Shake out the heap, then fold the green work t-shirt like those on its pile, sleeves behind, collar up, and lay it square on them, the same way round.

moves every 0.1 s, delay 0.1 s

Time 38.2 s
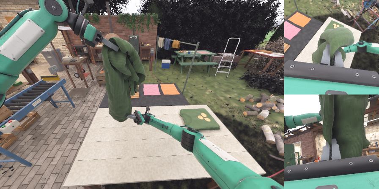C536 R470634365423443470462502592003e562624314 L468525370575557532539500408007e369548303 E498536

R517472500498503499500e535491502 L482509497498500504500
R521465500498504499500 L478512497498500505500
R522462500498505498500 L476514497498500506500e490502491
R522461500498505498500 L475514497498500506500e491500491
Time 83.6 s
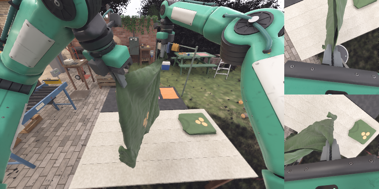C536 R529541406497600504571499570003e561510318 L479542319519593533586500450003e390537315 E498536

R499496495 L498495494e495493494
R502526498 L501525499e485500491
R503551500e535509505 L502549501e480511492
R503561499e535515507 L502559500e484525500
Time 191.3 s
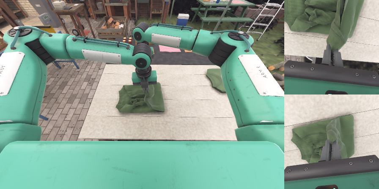C554 R503608381510599499599490500004e575549333 L501608329510599500599490500004e404544329 E500554

hold
R500499499
hold
hold
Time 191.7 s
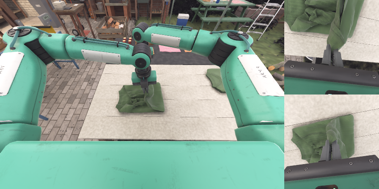C554 R502608381510599499599490500004e576549333 L500608329510599500599490500004e404544329 E500554

hold
hold
R495503498500500499500 L495503498500500499500
R490507498500500498500 L490508498500500498500
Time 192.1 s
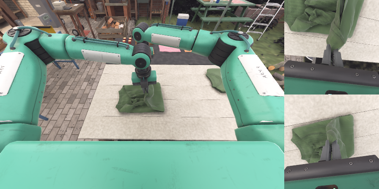C554 R502608381510599499599490500004e575549333 L500608329510599500599490500004e403544329 E500554

R484512498500500497500 L484512498500500497500
R480514497501500497500 L480515497500500497500
R479516497501500497500 L478517497500500497500
R479517497500500496500 L478517497500500496500
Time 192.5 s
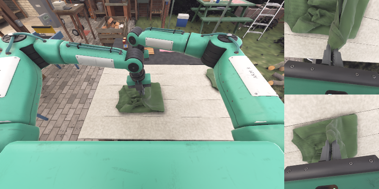C554 R496613381514599499599486500004e568551334 L494613329514599500599486500004e395549327 E500554

R480517497500500496500 L479518498500500496500
R480517497501500497500 L480518498500500497500
R482519496501500497500 L481519497501501497500
R484520496501500496500 L483520497501501496500
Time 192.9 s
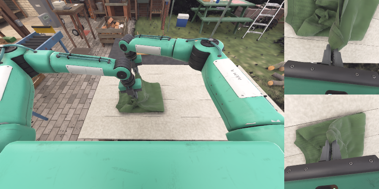C554 R487621380519598499598481500004e557556335 L485621328519598499598481500004e384555321 E500554

R484521497500500496500 L484521497500500496500
R484522497500500496500 L485522497500500496500
R486522497501500496500 L485522498500500496500
R487522497501500496500 L486522497500500496500
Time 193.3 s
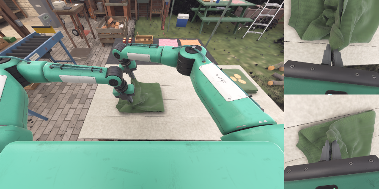C554 R479631379525597499597475500004e545562334 L477631327525597500597475499004e374562315 E500554

R488523497500500496500 L487522497500500496500
R489524497500500496500 L489523498501500496500
R490524498501500497500 L490524498501500497500e489512489
R492525498501500497500e475515491 L492524497500500497500e493510492
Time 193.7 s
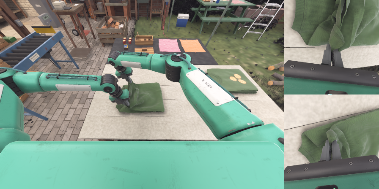C554 R474642378532595499595468499004e533569331 L471641327531595500595469499004e367569308 E500554

R493522498 L493522498500500497500
R494518498500500498500 L494519498500500498500
R496515498500500498500 L496514499500500498500
R498509498 L497510499
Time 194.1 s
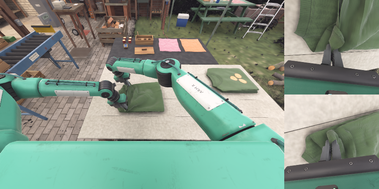C554 R470651378535594499594465499004e525574327 L468650326535594500594465499004e364572304 E500554

R500504498501500499500
hold
R501499499500500500500
hold
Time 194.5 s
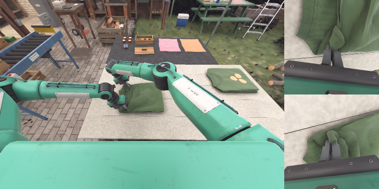C554 R469654378537593500593463499004e522576326 L467653326536593500593464499004e363574303 E500554

hold
hold
hold
R503499498
L502500499
